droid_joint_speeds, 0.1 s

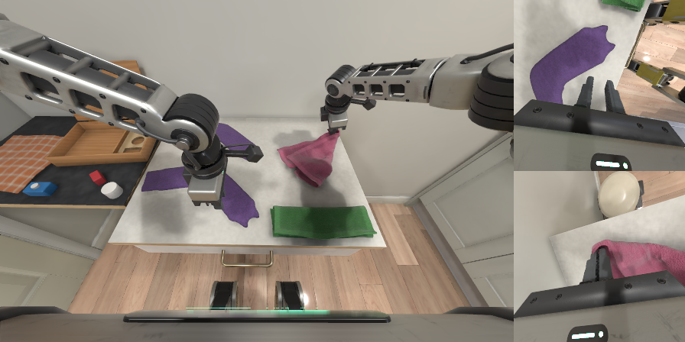R joints 94 26 -120 60 85 -65 133, 618 -275 172, 24 -28 -93, -96 3 -26, 3. L joints 110 29 -117 128 -86 66 3, 309 86 220, 0 0 -100, -100 1 0, 22. Torso joints 378. Base. Head 0 52. Camera 115 0 572, 62 0 -79, 0 -100 0

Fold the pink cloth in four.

[-0.17, -0.10, 0.06, -0.41, 0.05, 0.08, -0.27, 0.99, 0.00, 0.01, 0.00, 0.01, 0.00, 0.00, 0.00, 0.80, 0.000, 0.000, 0.000, 0.00, 0.00, 0.00]
